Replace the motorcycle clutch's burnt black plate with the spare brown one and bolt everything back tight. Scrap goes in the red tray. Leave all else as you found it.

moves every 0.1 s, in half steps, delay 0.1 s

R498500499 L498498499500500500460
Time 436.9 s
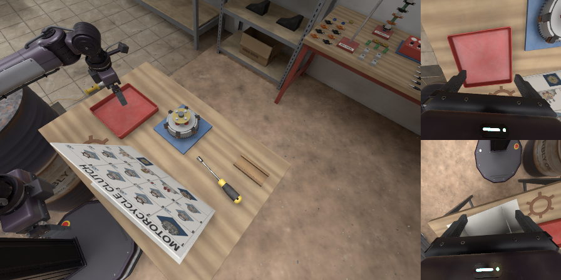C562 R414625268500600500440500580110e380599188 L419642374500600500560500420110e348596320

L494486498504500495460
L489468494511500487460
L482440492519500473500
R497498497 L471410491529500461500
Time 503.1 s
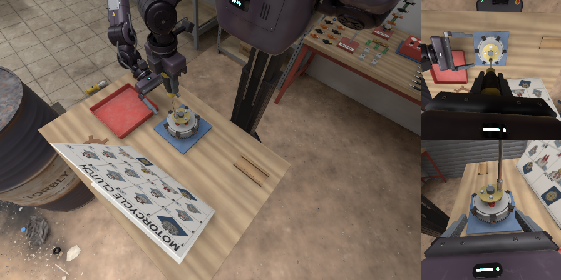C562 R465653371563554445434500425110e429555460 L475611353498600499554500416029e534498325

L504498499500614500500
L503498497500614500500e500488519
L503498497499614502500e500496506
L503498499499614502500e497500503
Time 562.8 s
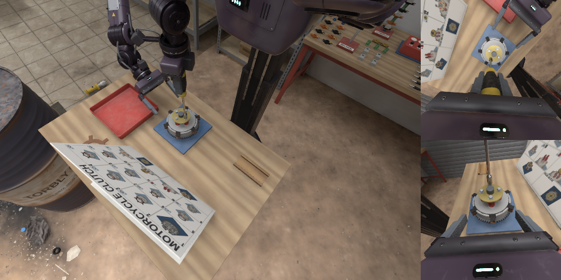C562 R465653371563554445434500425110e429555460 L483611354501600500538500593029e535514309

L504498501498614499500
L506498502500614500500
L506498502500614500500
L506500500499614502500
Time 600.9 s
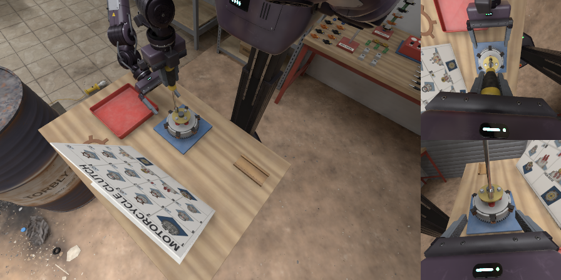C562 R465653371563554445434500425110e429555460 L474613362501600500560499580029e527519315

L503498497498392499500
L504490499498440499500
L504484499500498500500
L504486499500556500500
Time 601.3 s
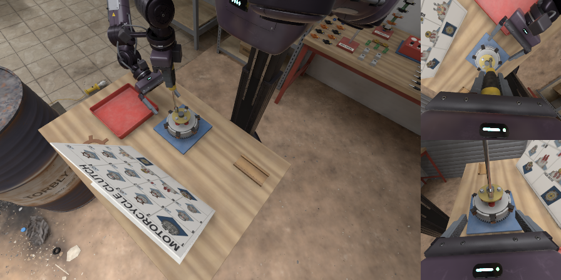C562 R465653371563554445434500425110e429555460 L474612362501600501505499600029e527521314

L505494504500596500500
L505498504497612501500
L503498503499614502500e502466521
L504498501500614500500
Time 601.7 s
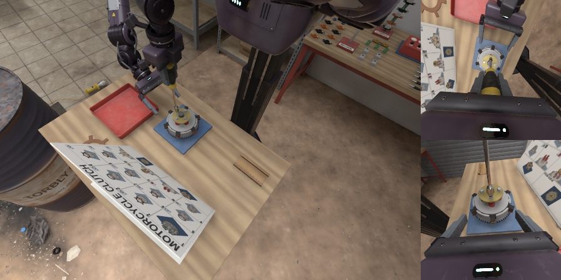C562 R465653371564554445434500425110e429555460 L474611362501600499561500579029e527517316

L506498500500612500500
L506498500500614500500e506468521
L506498500500614500500
L506498502499614502500
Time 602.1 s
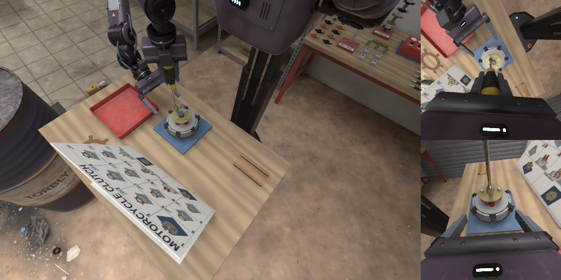C562 R465653371564554445434500425110e429555460 L474611362500600499600500494029e529508321

L504498499499614502500e507468525
L505498497500614500500
L504498499500614500500
L504500499499614502500e507472530
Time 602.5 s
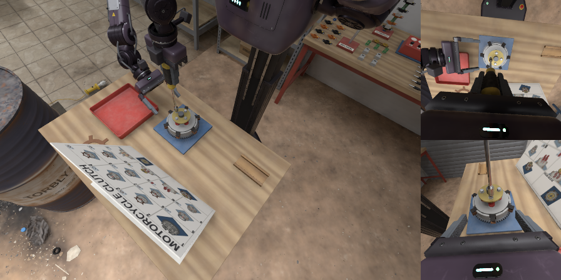C562 R465653371563554445434500425110e429555460 L475611362499600499568500427029e530503325

L505498497499614502500
L503496497500614500500
L503498499500614500500e502486520
L503498499500616500500e499496510
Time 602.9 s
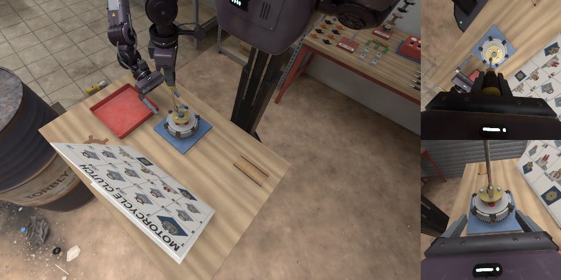C562 R465653371563554445434500425110e429555460 L475611361498600500477500403029e533496332

L503498499500614500500e498500506
L501498498499614502500e497502501
L501498498499614502500e495506496
L502498501500614500500e494506500
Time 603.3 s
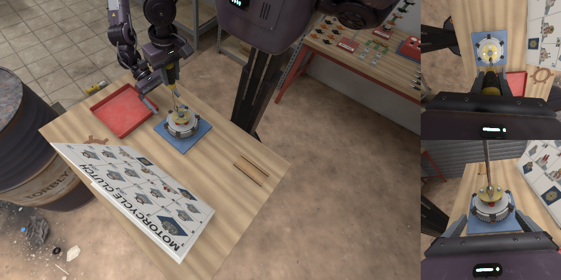C562 R465653371564554445434500425110e429555460 L474611361498600501416499446029e533495332

L502498501500614500500e494504504
L502500501500616500500e494508500
L502500501500606500500e492510499
L502500501500566500500e493510496
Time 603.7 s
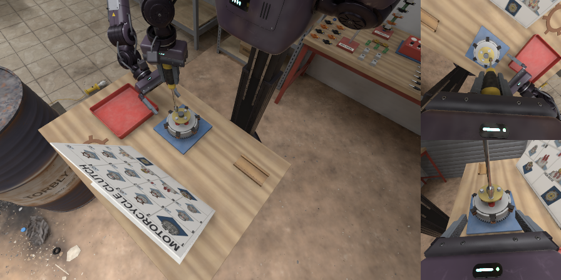C562 R465653371563554445434500425110e429555460 L474611361500600502404499529029e532496332

L502502501
L504506501499504502500e491512495
L504508501
hold
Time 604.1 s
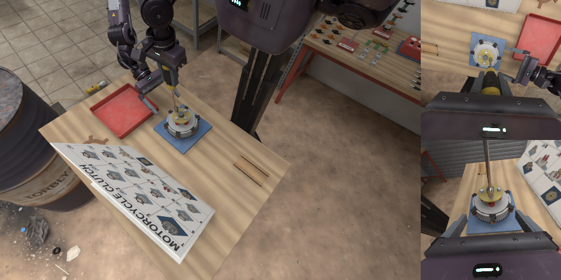C562 R465653371563554445434500425110e429555460 L474612361500600502417499556029e531498330

hold
hold
hold
L504498499500454500500
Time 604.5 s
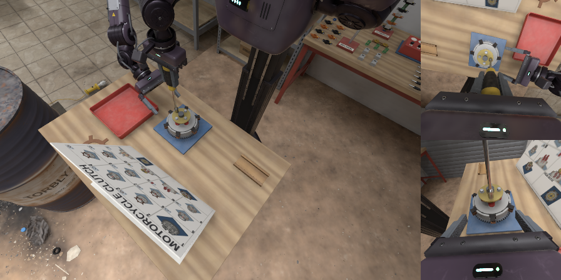C562 R465653371563554445434500425110e429555460 L474613361500600502417499556029e531498330

L504498499500406500500
L504498499500390500500
L504498499502388501500
L506498500502388501500
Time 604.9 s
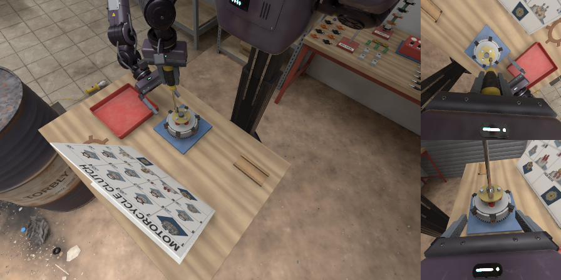C562 R465653371563554445434500425110e429555460 L474613361499600501402500482029e530504323

L506498500502388501500
L504498501500388500500
L503498503500388500500
L503498503499388502500
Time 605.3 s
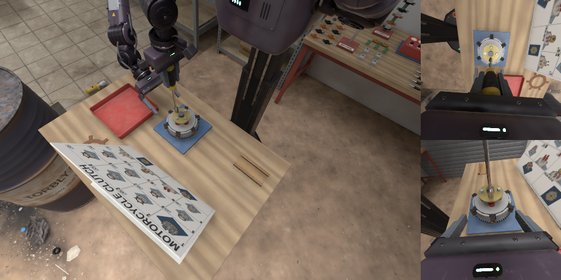C562 R465653371563554445434500425110e429555460 L475613361499600501449500414029e529511318

L504498501499388502500e494528487
L502498501501390503500
L502498501499388502500
L502498501500388500500e493510502
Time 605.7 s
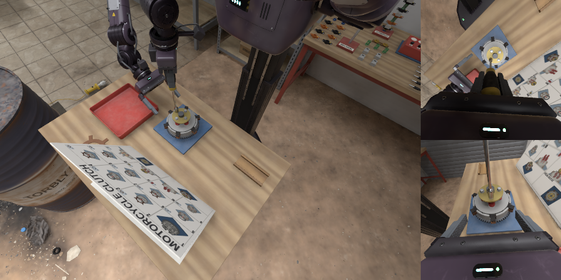C562 R465653371563554445434500425110e429555460 L475612362499600500520500402029e528516315

L502498501500388500500e494502506
L501498503497388501500e494496511
L501498503497388501500e493502508
L502498501499388502500e496498507
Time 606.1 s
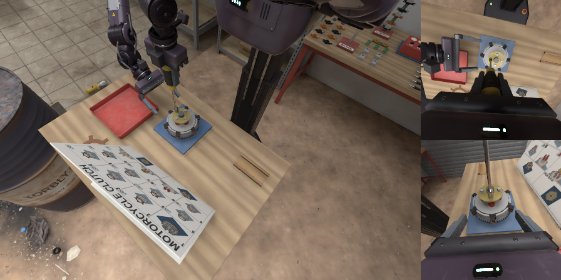C562 R465653371564554445434500425110e429555460 L474612362500600499592500461029e527518315

L503498499500388500500e496498507
L501498498500388500500e496500507
L503498499500398500500
L503490499498444499500
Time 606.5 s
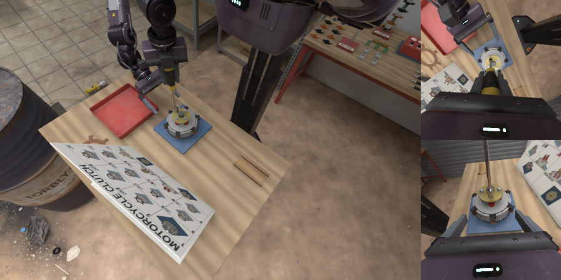C562 R465653371564554445434500425110e429555460 L474612362500600500591500540029e527519315

L504484499498498499500
L504486499497552501500
L506494502499592502500
L506498502500608500500
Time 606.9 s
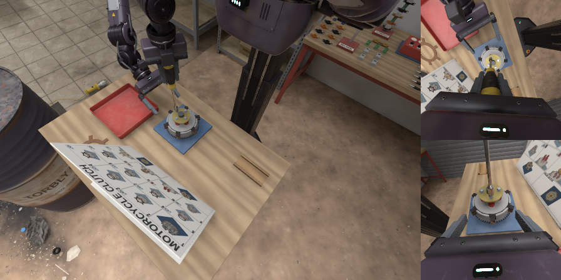C562 R465653371563554445434500425110e429555460 L474610362500600499598500521029e527517316

L506500502500608500500
L504498499500608500500
L504498499499610502500
L504498499499610502500e506468521
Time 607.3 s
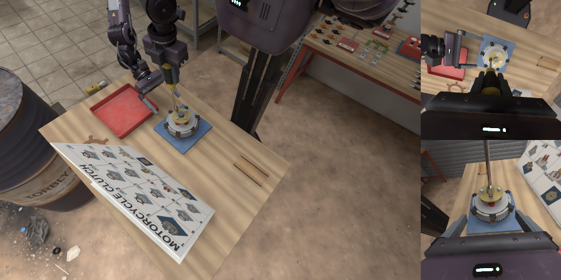C562 R465653371563554445434500425110e429555460 L474610362499600499581500442029e528512318

L504498499500610500500
L505498497500610500500
L505498497499608502500
L503498499499610502500e506470527
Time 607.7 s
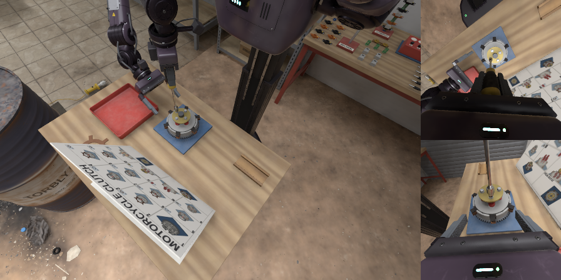C562 R465653371563554445434500425110e429555460 L475610362498600500511500401029e530505322

L503498499500610500500
L503498499500610500500
L503498499500610500500
L503498499499610502500
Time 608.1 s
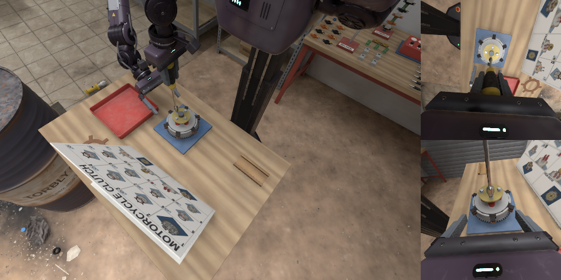C562 R465653371563554445434500425110e429555460 L474611361499600501426500433029e532497329

L503498499499610502500e500490521
L503498499500608500500e496502507
L500498500500608500500e493508502
L500500500500610500500e494504504
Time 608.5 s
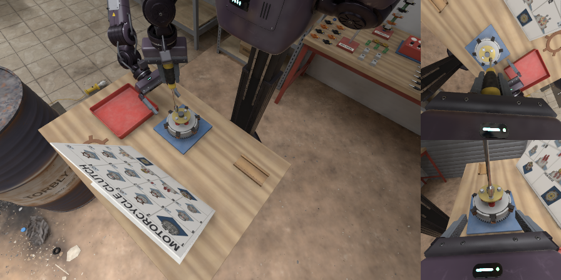C562 R465653371563554445434500425110e429555460 L474611361499600502400499510029e533496332

L502500501500602500500e494504504
L504500501499564502500e492508498
L504502501
L504506501e491514495
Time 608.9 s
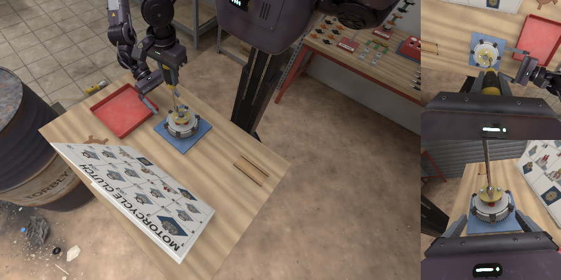C562 R465653371563554445434500425110e429555460 L474611361500600502417499556029e532496332

L502506501500500500500e490514497
L503504499
hold
hold
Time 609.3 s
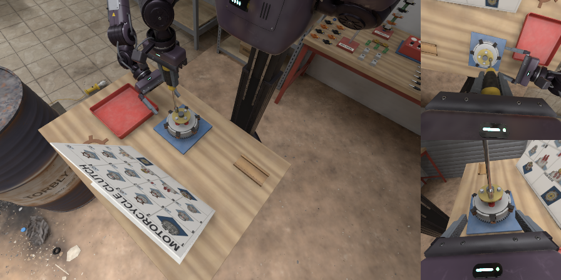C562 R465653371563554445434500425110e429555460 L474613361500600502417499556029e531498330

hold
L504496499498454499500
L504496499498406499500
L504498499500390500500
L506498500500388500500
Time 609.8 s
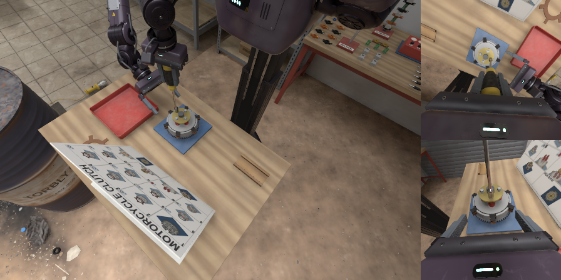C562 R465653371563554445434500425110e429555460 L474612361500600501403499524029e531500327

L506498500499388502500
L506498500501388503500
L504498501502388501500
L504498501500390500500
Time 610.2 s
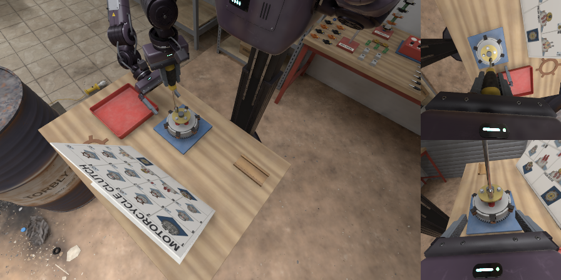C562 R465653371563554445434500425110e429555460 L475612361498600501425499434029e530509319

L503498503500390500500e492528487
L504498501499388502500
L504500501499388502500
L502500501499388502500
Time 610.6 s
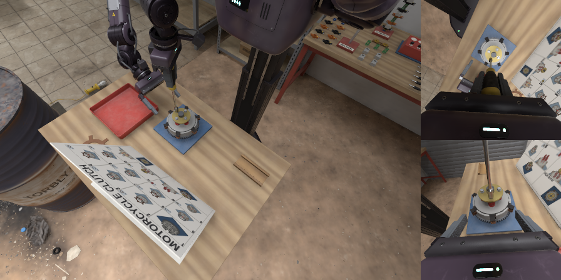C562 R465653371563554445434500425110e429555460 L475612362499600500499500400029e528516315

L502500501499388502500e492518499
L500498500499388502500e494504506
L500498500498388499500e494492513
L502498501498388499500e492498512
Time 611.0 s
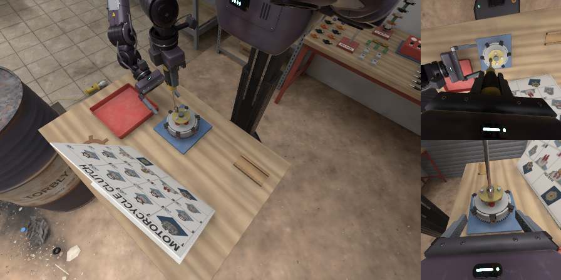C562 R465653371563554445434500425110e429555460 L475612362499600500567501426029e527518315

L502498501497388501500e494496511
L502498501497388501500e494502506
L503498499498388499500e493500508
L503498499500398500500e496500505
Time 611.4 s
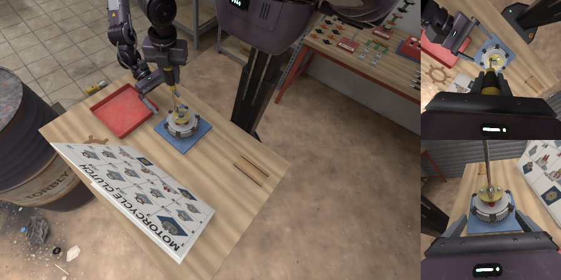C562 R465653371563554445434500425110e429555460 L474612362500600499600500502029e527518316

L503490499500444500500
L504484499498498499500
L504486499498552499500
L506494502498592499500
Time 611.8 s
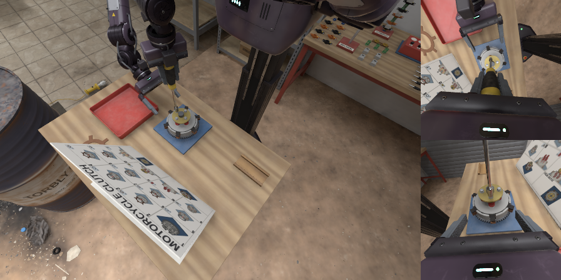C562 R465653371564554445434500425110e429555460 L474611362501600500590500543029e527517316

L506498502500608500500
L506498502499608502500
L504498499499608502500
L505498497500610500500
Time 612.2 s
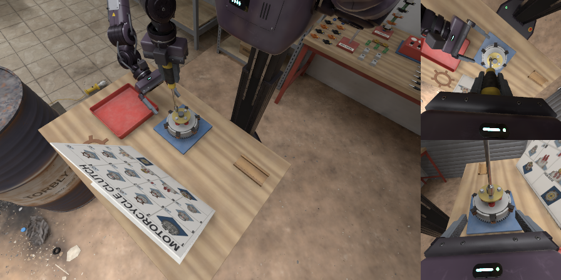C562 R465653371563554445434500425110e429555460 L474610362500600499595500470029e528512319

L507498498500610500500
L504498499500610500500
L503498499500610500500
L503500499499610502500
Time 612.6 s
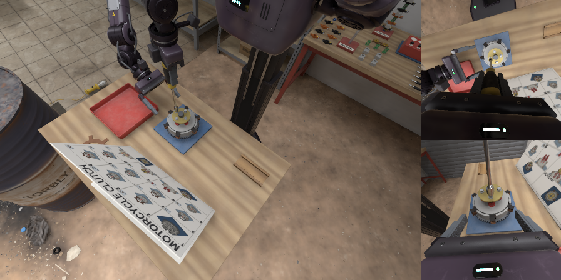C562 R465653371563554445434500425110e429555460 L475610362499600499541500409029e530506322

L504498499499610502500e508470528
L503498497500610500500
L503498497500608500500
L503498499500610500500
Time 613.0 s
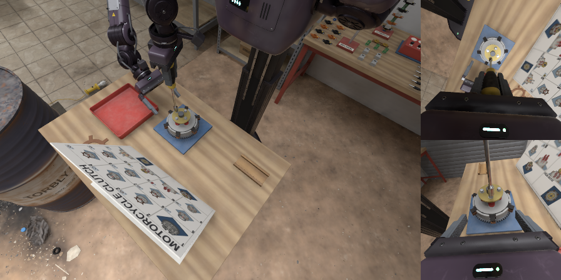C562 R465653371564554445434500425110e429555460 L475610361498600500460499408029e532499327

L503498499500610500500
L500498500500610500500e500490521
L502498501500610500500e496502505
L500498500499608502500e493508496
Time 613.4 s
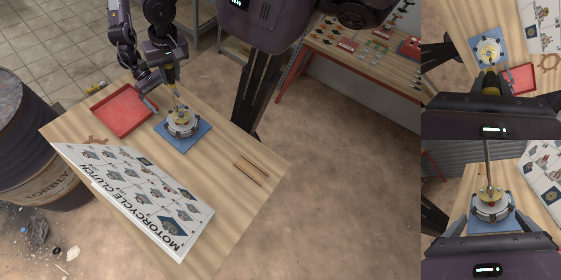C562 R465653371563554445434500425110e429555460 L474610361499600501405499469029e533495332

L500498500499608502500e494506500
L502498501500602500500e492508499
L504502501500564500500
L504504501500524500500
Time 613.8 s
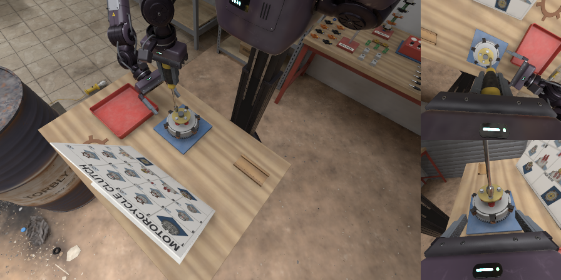C562 R465653371563554445434500425110e429555460 L474611361500600502415499552029e532496332

L504506501
L502506501
L504504499
L504500499
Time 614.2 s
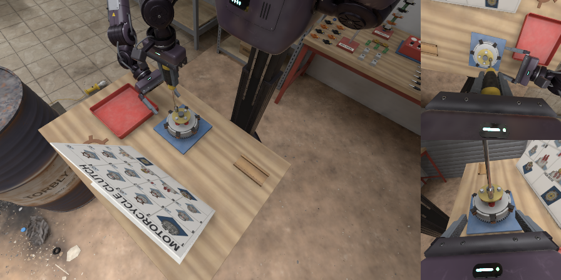C562 R465653371563554445434500425110e429555460 L474612361500600502417499556029e531497332

hold
hold
L504498499500452500500
L504498499500406500500
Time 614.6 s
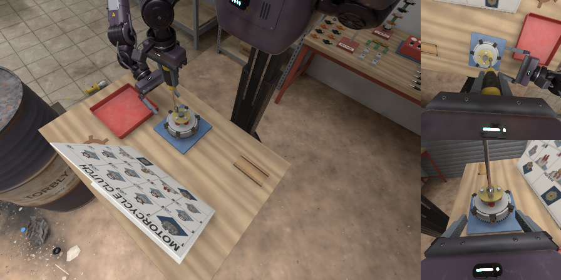C562 R465653371563554445434500425110e429555460 L474612361500600502415499552029e532497332

L504498499500390500500
L504498499500390500500
L504498499502390501500
L506498500502390501500
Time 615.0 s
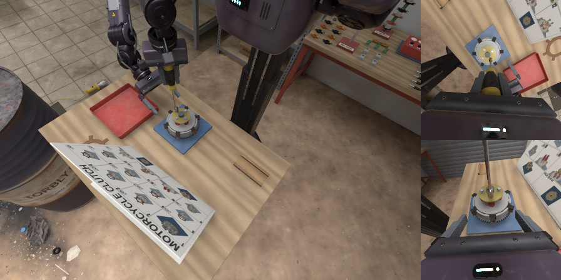C562 R465653371563554445434500425110e429555460 L474612361499600501407500462029e530504323

L506498502500388500500
L503498503500388500500
L503498503500390500500
L504498501499390502500
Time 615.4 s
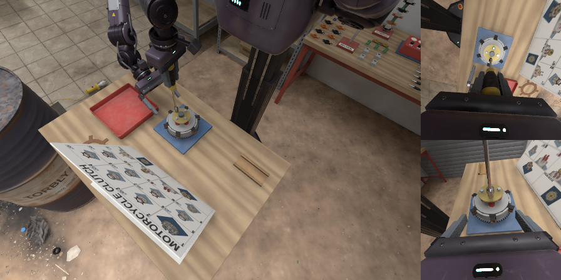C562 R465653371563554445434500425110e429555460 L475612361499600500467500406029e529512318

L504498501499388502500
L502500501499388502500
L502500501499388502500e491524495
L502500501500390500500e494504506
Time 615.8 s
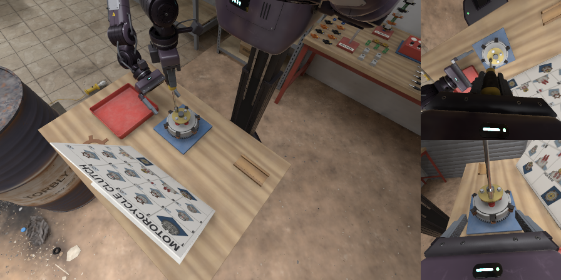C562 R465653371563554445434500425110e429555460 L475612362499600500549500413029e527518315

L500498500500390500500e494496511
L501498503498390499500e493500510
L502498501497388501500e493500508
L502498501497388501500e496500507
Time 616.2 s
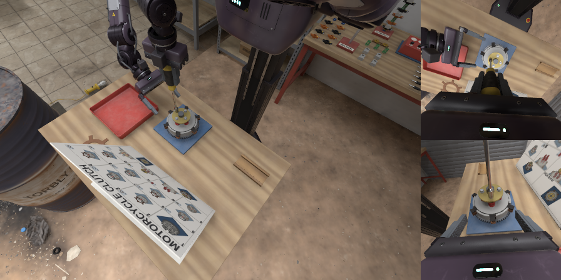C562 R465653371563554445434500425110e429555460 L474612362500600499598500479029e527518316

L503498499500388500500e498496508
L503498499500390500500e496502505
L503498499500390500500e496500505
L503496499500398500500e494502504
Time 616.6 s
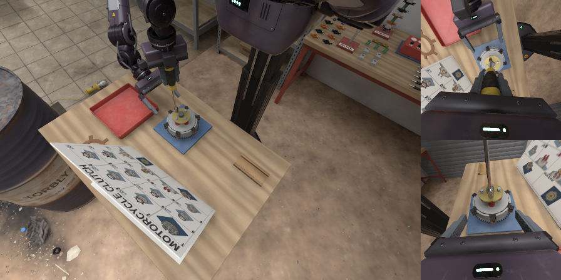C562 R465653371563554445434500425110e429555460 L474612362500600500586500550029e527518316

L503486499498442499500
L504474499498490499500
L511460493e516460509
L522452484500502500500e532450500
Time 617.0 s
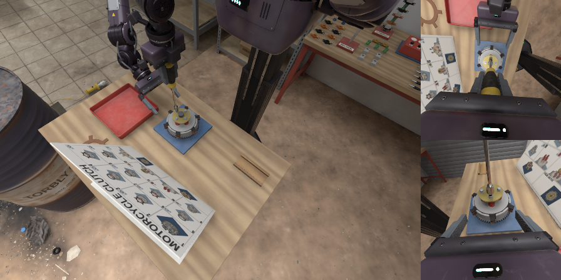C562 R465653371564554445434500425110e429555460 L474607361501600500565500576029e529514316

L546466462500496500500e545470470
R504494499499500502478 L567486442500490500500e558490445
R505476497501500503500 L579498429500488500500e571498436
R506454496508504502500 L583500424501488498500e578500439
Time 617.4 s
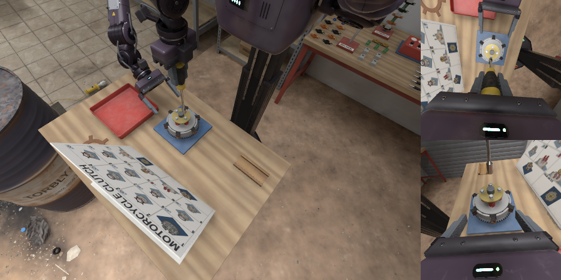C562 R465651371563555445434500425110e429554461 L487603350500600500560500580029e542509306

R513446492522510505500 L583498426501488498500e585502443
R521452486536516512500 L582498428500488500500e589504451
R524474483547522517500 L583498426498488499500e595502459
R526496479551526518500 L583498424498488499500e602486476
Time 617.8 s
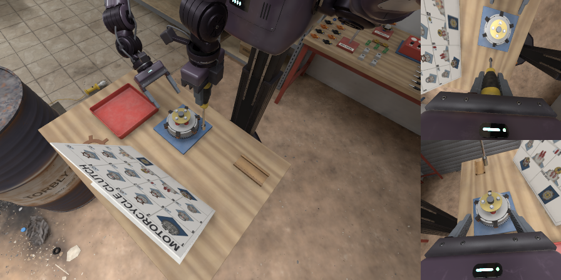C562 R469642368552572454425512435088e430550463 L504603333500600500552500585029e563510294

R528506478550530520500 L583500424500488500500e605490485
R528506479549534524500 L583498426500488500500e608506484
R526504479546536525500 L583498424501488498500e607518488
R527504481543536529500 L583498426501488498500e604526496
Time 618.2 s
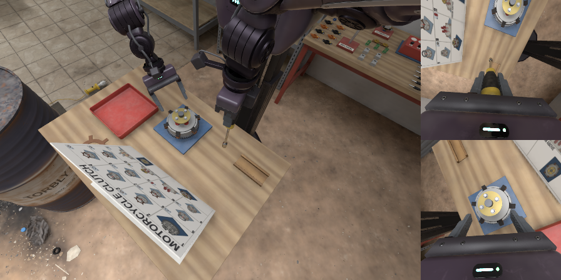C562 R474644363529592475410518461088e423549441 L522603316501600500544499590029e588511291

R525502481540538532500 L582498428500488500500e604532504
R523500482536538531500 L577498430498488499500
R519498487528530526500 L561498448498492499500
R513498494517520518500 L539498469498494499500
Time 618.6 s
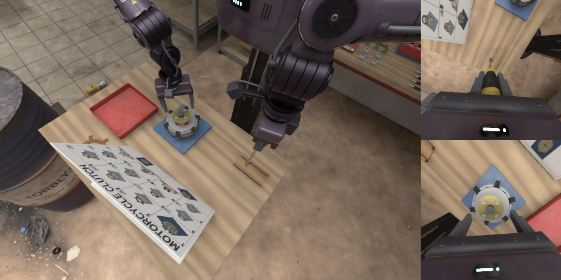C562 R478644359506600494401505487088e424548415 L537603302501600501537499593029e605516292

R504500499508510509500 L517496487
hold
L496496505
hold
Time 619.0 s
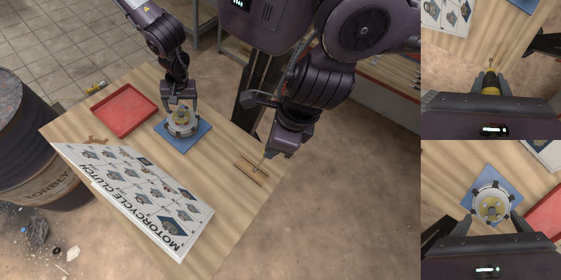C562 R479644358500600499400500493088e428547403 L540603299501600500536500593029e611520293

hold
hold
hold
R503500503
